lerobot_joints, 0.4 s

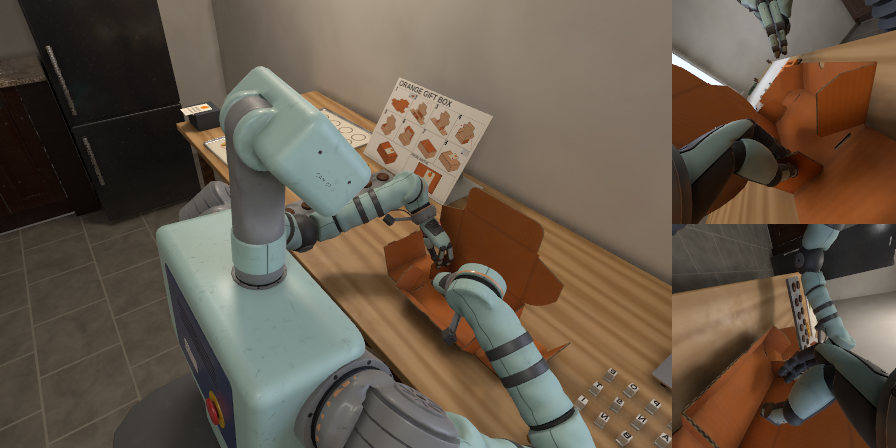R joints 49 38 -42 131 70 -92 11, 418 -32 125, 54 -4 -84, 7 100 0, 40, tips 13 13 104, 18 65 105, 3 65 106. L joints 45 26 -14 80 106 -102 -30, 538 116 49, 10 -17 -98, -2 99 -17, 0, tips 11 -32 104, 18 -41 105, 3 -43 105. Torso joints 261. Base. Camera -104 -369 757, 45 66 -61, 82 -57 0
{"right_j1.pos": 48.8, "right_j2.pos": 38.3, "right_j3.pos": -41.7, "right_j4.pos": 131.5, "right_j5.pos": 70.3, "right_j6.pos": -91.6, "right_j7.pos": 11.1, "right_grip.pos": 49, "right_thumb_x.pos": 12.7, "right_thumb_y.pos": 13.1, "right_thumb_z.pos": 104.3, "right_index_x.pos": 17.5, "right_index_y.pos": 65.4, "right_index_z.pos": 105.1, "right_middle_x.pos": 3.2, "right_middle_y.pos": 65.2, "right_middle_z.pos": 105.6, "left_j1.pos": 45.3, "left_j2.pos": 26.1, "left_j3.pos": -14.2, "left_j4.pos": 80.4, "left_j5.pos": 106.3, "left_j6.pos": -101.7, "left_j7.pos": -29.9, "left_grip.pos": 0, "left_thumb_x.pos": 11.1, "left_thumb_y.pos": -32.5, "left_thumb_z.pos": 104.3, "left_index_x.pos": 17.8, "left_index_y.pos": -41.0, "left_index_z.pos": 105.2, "left_middle_x.pos": 3.4, "left_middle_y.pos": -43.5, "left_middle_z.pos": 105.0, "t1.pos": 260.8, "forward.pos": 0.0, "left.pos": 0.0, "turn_left.pos": 0.0}

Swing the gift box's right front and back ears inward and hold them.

{"right_j1.pos": 35.3, "right_j2.pos": 44.4, "right_j3.pos": -41.9, "right_j4.pos": 140.2, "right_j5.pos": 50.8, "right_j6.pos": -88.3, "right_j7.pos": 2.6, "right_grip.pos": 49, "right_thumb_x.pos": 13.1, "right_thumb_y.pos": 12.8, "right_thumb_z.pos": 104.2, "right_index_x.pos": 17.6, "right_index_y.pos": 65.3, "right_index_z.pos": 105.1, "right_middle_x.pos": 3.3, "right_middle_y.pos": 65.5, "right_middle_z.pos": 105.1, "left_j1.pos": 45.2, "left_j2.pos": 25.9, "left_j3.pos": -14.3, "left_j4.pos": 79.7, "left_j5.pos": 106.3, "left_j6.pos": -101.7, "left_j7.pos": -30.3, "left_grip.pos": 0, "left_thumb_x.pos": 24.3, "left_thumb_y.pos": -58.5, "left_thumb_z.pos": 91.3, "left_index_x.pos": 15.6, "left_index_y.pos": -23.5, "left_index_z.pos": 96.4, "left_middle_x.pos": 4.3, "left_middle_y.pos": -35.4, "left_middle_z.pos": 100.5, "t1.pos": 260.1, "forward.pos": 0.0, "left.pos": 0.0, "turn_left.pos": 0.0}
